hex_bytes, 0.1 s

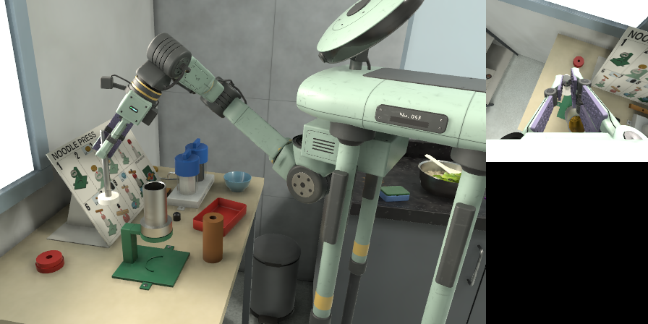R -288 303 795, -57 81 -11, -17 1 99, 13. Base. Camera 644, 2 37 93, 100 -4 0

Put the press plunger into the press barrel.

78182C6CF851806790F1B800800800
